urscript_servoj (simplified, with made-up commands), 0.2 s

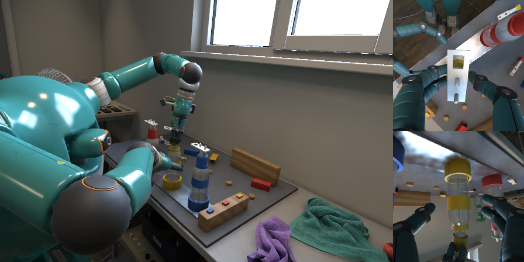R joints 87 45 -82 127 -139 31 136, 345 129 134, 16 83 -53, -98 19 0, 79, tips 0 -49 146, 12 48 146, -12 48 146. L joints 115 75 -87 116 -59 89 159, 359 195 221, -17 -2 -98, -10 99 -1, 27, tips 0 23 145, 12 -21 146, -12 -23 147. Torso joints 474. Base. Camera 469 -603 510, -4 95 -31, 99 7 8
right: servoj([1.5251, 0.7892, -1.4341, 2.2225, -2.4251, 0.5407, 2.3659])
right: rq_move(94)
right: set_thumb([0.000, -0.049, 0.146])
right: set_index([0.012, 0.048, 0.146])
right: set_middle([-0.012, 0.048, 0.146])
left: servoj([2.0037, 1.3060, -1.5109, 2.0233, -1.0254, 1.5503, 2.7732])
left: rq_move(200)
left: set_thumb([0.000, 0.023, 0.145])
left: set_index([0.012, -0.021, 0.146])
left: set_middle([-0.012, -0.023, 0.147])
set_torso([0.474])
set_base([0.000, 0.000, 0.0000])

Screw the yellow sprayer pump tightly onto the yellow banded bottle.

right: rq_move(93)
left: servoj([2.0165, 1.3568, -1.5012, 2.1414, -1.1219, 1.4790, 2.8429])
left: rq_move(229)
left: set_thumb([0.000, 0.000, 0.136])
left: set_index([0.012, -0.005, 0.141])
left: set_middle([-0.012, -0.004, 0.141])
set_base([0.000, 0.000, -0.0002])
